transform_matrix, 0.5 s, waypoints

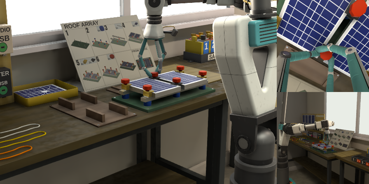R 595 -158 66, 1 -1 -100, -5 100 -1, 25, tips 0 -12 196, 8 -19 190, 5 23 196. Base. Camera -685 1087 525, 71 -64 -29, -67 -74 0
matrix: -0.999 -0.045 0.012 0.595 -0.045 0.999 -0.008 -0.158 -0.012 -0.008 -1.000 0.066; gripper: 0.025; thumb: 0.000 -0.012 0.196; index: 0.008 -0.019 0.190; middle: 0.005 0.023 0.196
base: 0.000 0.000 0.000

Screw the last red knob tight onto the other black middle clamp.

matrix: -0.998 -0.058 -0.003 0.581 -0.058 0.998 0.003 -0.151 0.003 0.004 -1.000 0.072; gripper: 0.030; thumb: 0.000 -0.023 0.197; index: 0.022 -0.007 0.194; middle: -0.011 0.024 0.198
